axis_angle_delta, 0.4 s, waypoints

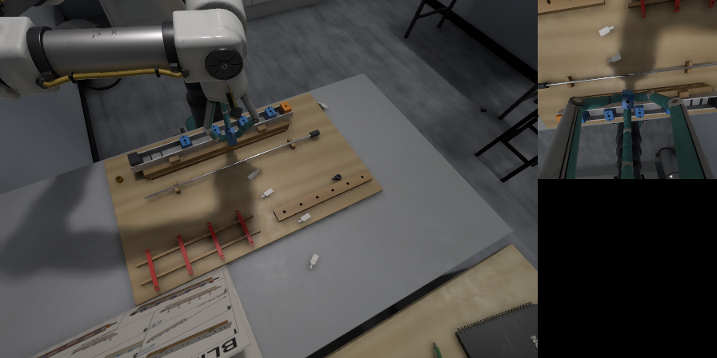R 422 -43 109, -9 1 -100, -60 -80 5, 21, tips 0 -16 199, 15 9 199, -14 9 199. Base. Camera 819 -149 607, -43 23 -87, 43 90 3

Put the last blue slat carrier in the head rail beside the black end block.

position: -3.4 -11.4 0.5; rotation: -0.25 0.62 0.74 1.4; gripper: 0.7; thumb: 0.0 1.1 -0.3; index: -1.3 -1.0 -0.5; middle: 1.2 -0.6 -0.4
